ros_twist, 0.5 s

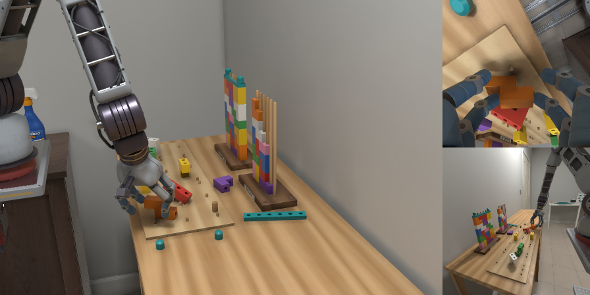R 594 -237 893, 18 32 -93, -86 51 0, 61, tips 19 -38 147, 18 38 146, -18 30 148, -18 -30 148. Camera 498 -1220 1386, 24 91 -35, 96 -27 -4

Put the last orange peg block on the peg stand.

twist: {linear: {x: 0.000, y: 0.000, z: -0.005}, angular: {x: 0.00, y: 0.00, z: 0.00}}
gripper: {position: 0.061}
thumb: {thumb_x: 0.000, thumb_y: 0.000, thumb_z: 0.000}
index: {index_x: 0.000, index_y: 0.000, index_z: 0.000}
middle: {middle_x: 0.000, middle_y: 0.000, middle_z: 0.000}
ring: {ring_x: 0.000, ring_y: 0.000, ring_z: 0.000}
